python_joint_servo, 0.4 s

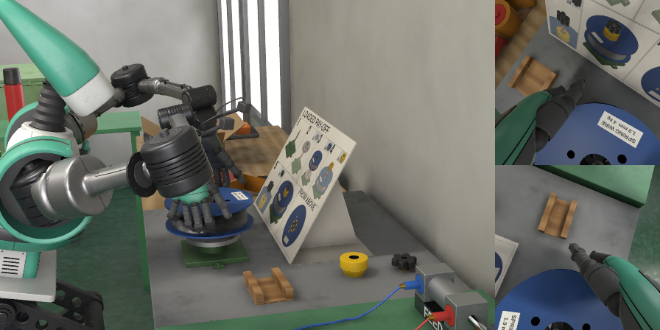R joints 127 44 -93 130 -80 93 17, 414 -65 126, 34 50 -79, -19 -79 -58, 0, tips 64 96 80, 23 80 105, 4 84 111, -13 79 106, -43 64 91. L joints 128 41 -98 115 103 -88 142, 456 45 129, -14 -56 -81, -36 -74 57, 0, tips 64 -96 80, 23 -81 106, 5 -84 112, -13 -78 106, -32 -70 91. Torso joints 145. Base. Camera 149 -1483 629, 23 93 -27, 97 -25 -4
right.servo_j([2.211, 0.760, -1.624, 2.272, -1.393, 1.615, 0.293])
right.gripper.move(0.000)
right.move_thumb(0.064, 0.096, 0.080)
right.move_index(0.023, 0.080, 0.105)
right.move_middle(0.004, 0.084, 0.111)
right.move_ring(-0.013, 0.079, 0.106)
right.move_little(-0.043, 0.064, 0.091)
left.servo_j([2.228, 0.710, -1.702, 2.007, 1.799, -1.528, 2.470])
left.gripper.move(0.000)
left.move_thumb(0.064, -0.096, 0.080)
left.move_index(0.023, -0.081, 0.106)
left.move_middle(0.005, -0.084, 0.112)
left.move_ring(-0.013, -0.078, 0.106)
left.move_little(-0.032, -0.070, 0.091)
torso.move(0.145)
base.move(0.000, 0.000, 0.000)

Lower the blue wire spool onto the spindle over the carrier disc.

right.servo_j([2.179, 0.753, -1.645, 2.273, -1.409, 1.597, 0.315])
right.move_thumb(0.065, 0.096, 0.079)
right.move_little(-0.038, 0.055, 0.083)
left.servo_j([2.229, 0.713, -1.739, 2.062, 1.735, -1.483, 2.534])
left.move_thumb(0.064, -0.095, 0.080)
left.move_index(0.022, -0.069, 0.097)
left.move_middle(0.006, -0.079, 0.112)
left.move_ring(-0.013, -0.077, 0.105)
left.move_little(-0.032, -0.069, 0.093)
